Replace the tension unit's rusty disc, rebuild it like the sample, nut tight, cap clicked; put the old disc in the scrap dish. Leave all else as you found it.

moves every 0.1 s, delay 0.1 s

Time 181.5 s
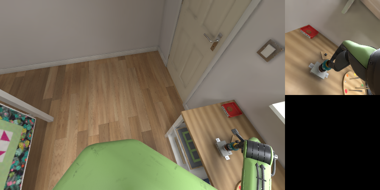C559 R627661272501600501596499529001t516535624i516556626m507545563r489544556e578623195

R504514497
hold
hold
R503510497t504534484i507467481r500500499
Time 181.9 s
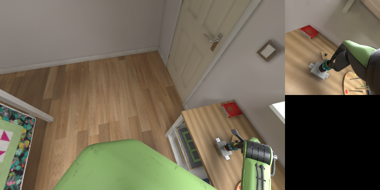C559 R627661272501600501596499530001t515535624i516556625m507545563r489544556e578623195

R502506498t503526489i505474487
R502503499t502519494i504480492
R500501500499501501500t501513496i502487495
Rt501505499i501496499
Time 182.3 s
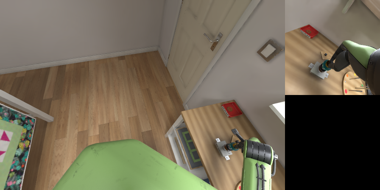C559 R626661272500600500596500529002t515533624i516556625m507545563r489544555e577623194

R500502499t500500499i500501500
Rt501499500i500502500
Rt500498499i499503499
R500501500t500497500i499504500
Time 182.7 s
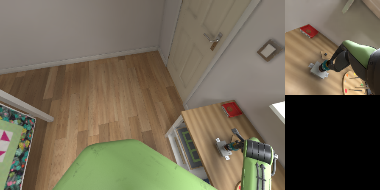C559 R626661271500600500596500529005t515531624i516558626m507545563r489544555e577623195

R500500500t500495500i499508500m500499505r500498505
Rt500497500i499506500m500499504r500499505
Rt500499500m500499508r501497507
Rr500498506
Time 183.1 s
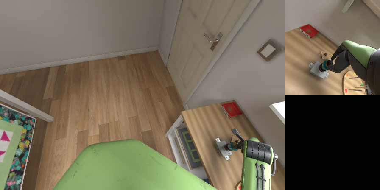C559 R626661271500600500596500528012t515527624i515565625m507544567r490542560e576623195

Rr500499505
R499498500m499500502r500500503
R499496500m499500502
R499496500500501500500
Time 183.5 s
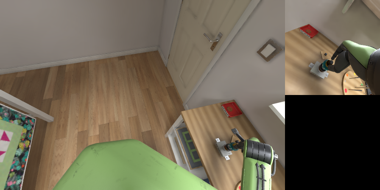C559 R625660271500600500596500528012t515528624i515566625m506543571r490541565e576623194

R499497501m500500502r500500501
Ri500499500
hold
R500500500m500501501
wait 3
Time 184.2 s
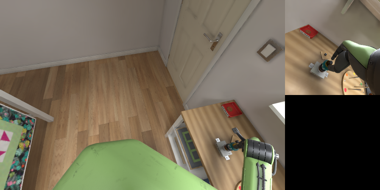C559 R625659271500600500596500528012t515528624i515565625m506544574r490541566e577623195

R500501500500499500500t500503500i500496500
Rt500504500i500495500
hold
Rt500503500i501495500
Rt500503500i501495500
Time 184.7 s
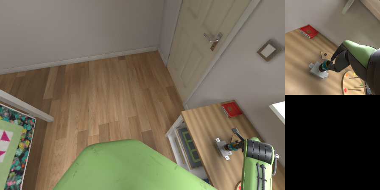C559 R625660271500600500596500528006t515531624i515561625m506544574r490541566e577623195

Rt500503500i501495500
Rt500501500i500498499
Rt500503499i500497498m500500498r500500498
Rm500500497r500500497
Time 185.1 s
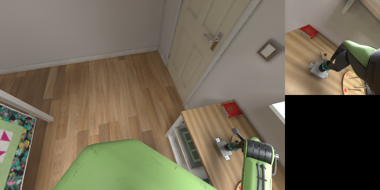C559 R625659271500600500596500528004t515532624i516558626m506544574r490541566e577623195

Rt501505499i501495499
Rm500500497r500500497
hold
hold
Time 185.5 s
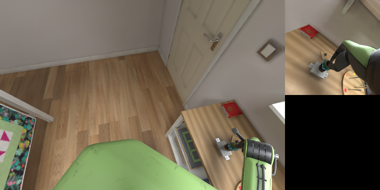C559 R625660271500600500596500528003t515533624i516558625m506544571r490541563e577623195

Rt500508498i501492498
Rt502522492i504478491m500500499
Rt504536482i507465480m500500498r500501498
Rt507543475i510458472m500500497r500500497
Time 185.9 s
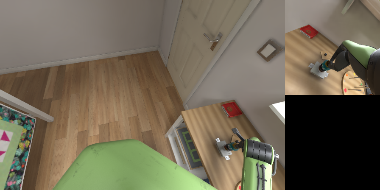C559 R625659271500600500596500528001t515534624i516557626m506544569r490541562e577623195

Rm500500497r500500497
R500500500i510458471m500500497r500501497
Rt507541476m500500497r500501498
R501503500m500500497r500501498
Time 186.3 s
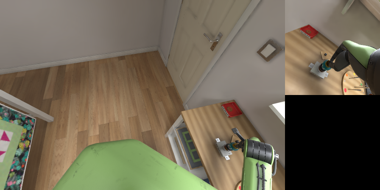C559 R625659271500600500596500528000t515536623i516558626m506544566r490542558e577623195

R501506499500499500500
R502509498
R503513497m500501499r500501499
R504516496499499501500
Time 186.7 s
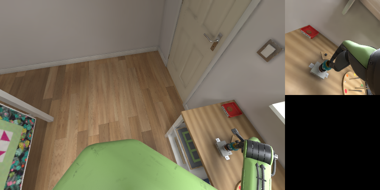C559 R626660272501600501596499530000t514536623i516557625m507544564r490542556e577623195

R504517496499499501500
R504516496
hold
R504515496
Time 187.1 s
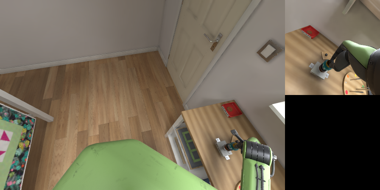C559 R627661272501600502595498531001t513536623i516557625m507545563r490543556e578623194

hold
Rt508539478i509461475
R503511497498501502500t506533484i507467482m500500499
R502507498498502502500t505526489i505474488r500501499
R501503499t504518494i503481493
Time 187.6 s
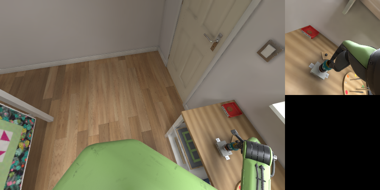C559 R627661272501600501595499530001t513535623i516556625m507545563r490543556e578623194

R500500499t503512497i502488496
R499501499t501504499i501496499r500499500
Rt499500499i500500499r500499501
Rt500499499i500502499
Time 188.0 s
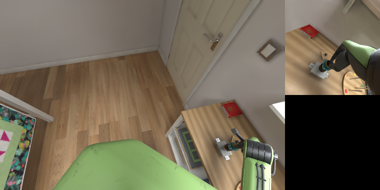C559 R625660272500600500596500529003t513533624i516557625m507545562r490544555e576623195

Rt500498499i500503499
Rt500497500i500504500
R500500500t501496501i499505501m500500502r500498504
R500497500500501500500t501498501m500500505r500497506
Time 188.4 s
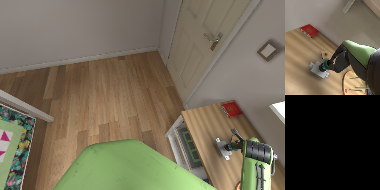C559 R625661271500600500596500529007t513531623i516560625m507545562r490543556e576623194

R500495500m500498509r500498508
R500495500500501500500t501501500m500499506
R500496501r500500504
Rm500500502
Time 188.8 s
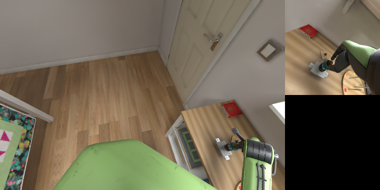C559 R625660271500600500596500528010t514529624i515564626m507544570r490540564e577623195

R500499500
Rm500500502r500500501
Rm499500502
Rm499500502
Rm500500502
Rm500500502
hold
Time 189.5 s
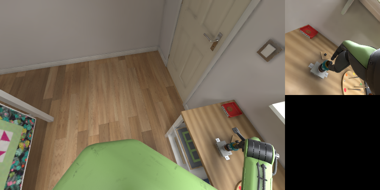C559 R625659271500600500596500528009t514529624i515564626m506543574r490540566e577623195

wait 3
R499501501
Rt500503500i500495500
Rt501504500
Ri501494500
Rt500504500i501494500
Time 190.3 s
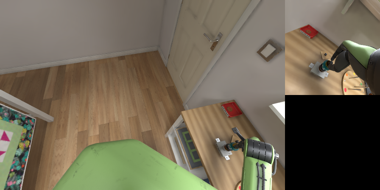C559 R625659272499600500596501528006t515531624i515561626m506543574r490540566e577623195

Rt500501501i500497500
Rt500503499i500496498m500500499r500500499
Rm500500497r500500498
Rt501506498i501494498r500500497
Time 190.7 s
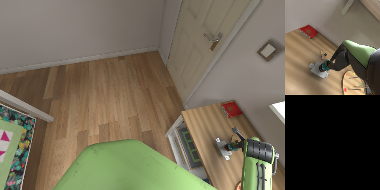C559 R625659272500600500596500528003t515533625i516559626m506543574r490540566e577623195

Ri501494499m500500497
Rm500500497r500501498
Rr500501498
Rt501510498i502489497
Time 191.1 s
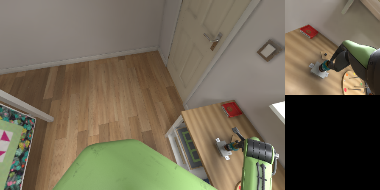C559 R625659272499600500596501528003t515533624i516558626m506544571r490540563e577623195

Rt503527489i505472487
Rt507544475i510457471m500500498r500500498
R500500499t509553462i512449457m500500497r500500497
hold
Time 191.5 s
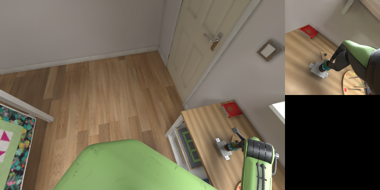C559 R625659272500600500596500528000t515535624i516557626m506544569r490541561e577623195

Rt509545467i511455461m500500497r500501497
Ri512453459m500500497
Rt508540470i511454462r500501498
R501502499t507534477i509458470m500500497r500501498
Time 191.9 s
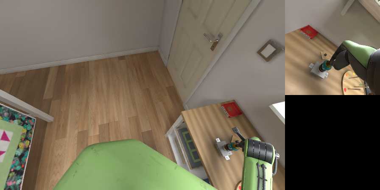C559 R625658272500600500596500528000t514544621i517555625m506544565r490542557e577623195

R501500499500501500500t506531481i508461474
Rt505522489i506471484m500500501r500500501
Rt502501499i501492496m500500504r500498506
Rt500487502i498509500m500499510
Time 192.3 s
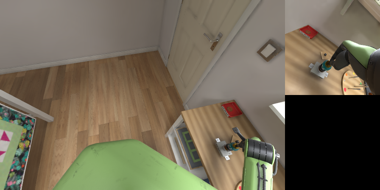C559 R625658271500600500596500527000t515543622i517554625m506544563r490543556e577623195

Rt500486503i498512502m500500508r500499505
Ri498512502r500499505
Rt500493501m500500502r500499505
Rt500498500i500502500m500500502
